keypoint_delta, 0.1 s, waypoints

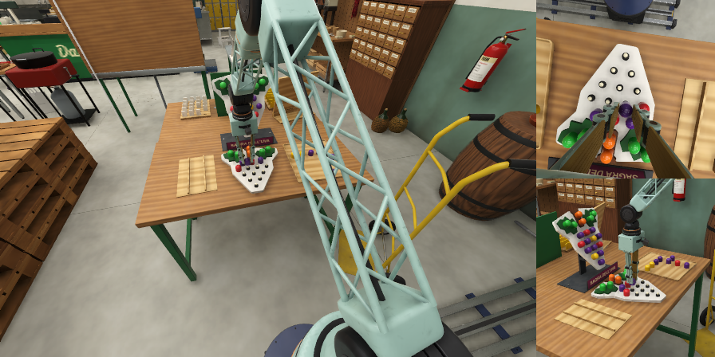R -112 673 841, 1 100 0, -97 1 -23, 33. Camera 1591, 0 70 71, 100 0 0

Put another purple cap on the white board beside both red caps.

R502504500467501493530500508
